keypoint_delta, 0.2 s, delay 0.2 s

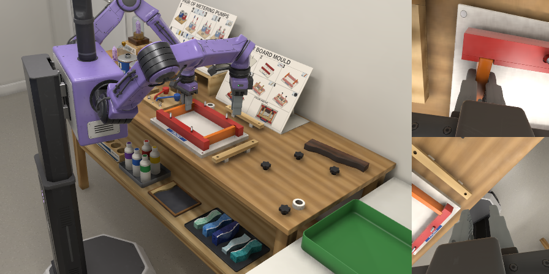R 128 696 1360, 0 100 0, 6 0 -100, 26. L -50 909 1786, 0 100 0, 64 0 -77, 14. Base. Camera 958, 2 51 86, 100 -4 0

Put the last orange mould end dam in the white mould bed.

R500500500 L500501500521500474479500526 B500500500
